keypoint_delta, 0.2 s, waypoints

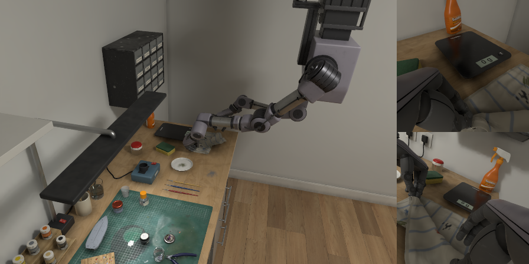R 161 897 1554, -14 96 -25, -98 -10 18, 28, tips 14 25 125, 22 68 125, 5 69 126, -13 68 122, -33 69 109. L 19 931 1411, 38 86 34, 85 -18 -49, 0, tips 14 -41 125, 20 -48 125, 5 -51 128, -11 -47 121, -28 -49 109. Base. Camera 960, 2 51 86, 100 -4 0

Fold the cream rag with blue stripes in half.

R500500500495499502504500500t500500500i500500500m500500500r500500500l500500500 L496500512499499500499499500t503485495i499509497m500509495r500500500l499499500 B494512497
